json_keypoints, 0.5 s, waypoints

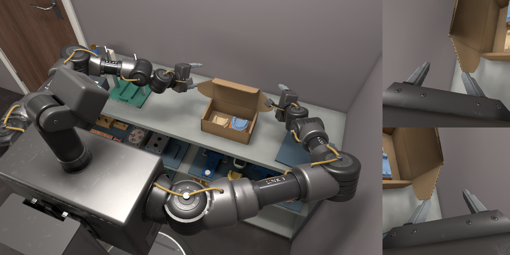R 715 -370 204, 81 40 -44, 47 1 88, 78. L 716 -20 204, 80 -41 -43, -47 2 -88, 78. Base. Camera -173 -398 1123, 54 26 -80, 38 -92 -4
{"right": {"points": [617.9, -417.8, 256.4, 691.9, -370.5, 161.1, 737.8, -369.5, 247.2]}, "left": {"points": [619.7, 29.2, 256.5, 693.1, -19.2, 161.3, 738.9, -20.7, 247.6]}, "base": [0.0, 0.0, 0.000]}

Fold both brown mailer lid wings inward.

{"right": {"points": [575.4, -351.0, 258.4, 656.0, -327.9, 159.7, 702.2, -327.9, 245.7]}, "left": {"points": [576.2, -38.0, 259.1, 656.3, -62.1, 160.1, 702.8, -62.5, 246.4]}, "base": [0.1, 0.0, 0.000]}
